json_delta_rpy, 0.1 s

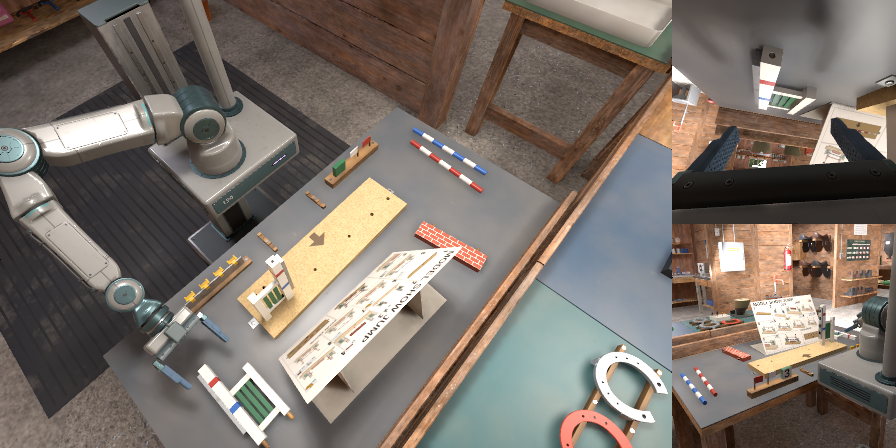R 492 -373 851, 83 9 -55, -25 95 -21, 110. Base. Camera 813 -242 1686, -36 34 -87, 73 69 -3

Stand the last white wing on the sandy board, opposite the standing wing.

{"arm": {"position": {"x": 0.3, "y": -5.8, "z": -2.1}, "rotation": {"roll": 2.4, "pitch": -0.2, "yaw": -2.8}}}
